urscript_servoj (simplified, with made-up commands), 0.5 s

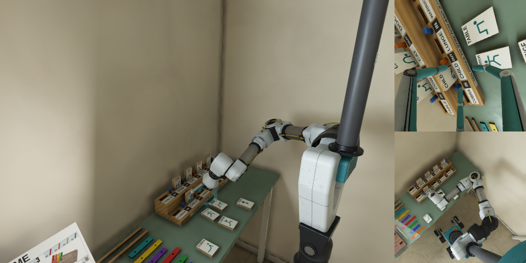R joints 79 30 -109 118 39 -78 -31, 576 -20 79, 48 -1 -88, -58 74 -33, 74, tips 0 -44 199, 36 21 199, -39 22 200. Torso joints 391. Base. Camera -147 762 847, 64 -68 -35, -73 -68 0
servoj([1.3805, 0.5158, -1.9062, 2.0583, 0.6738, -1.3604, -0.5419])
rq_move(147)
set_thumb([0.000, -0.044, 0.199])
set_index([0.036, 0.021, 0.199])
set_middle([-0.039, 0.022, 0.200])
set_torso([0.391])
set_base([0.000, 0.000, 0.0000])

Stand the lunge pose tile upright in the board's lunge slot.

servoj([1.4319, 0.4984, -1.8053, 2.0245, 1.2145, -1.4069, -0.7081])
rq_move(148)
set_thumb([0.000, -0.043, 0.199])
set_index([0.038, 0.022, 0.199])
set_middle([-0.038, 0.022, 0.200])
set_torso([0.392])
set_base([0.000, 0.000, -0.0001])
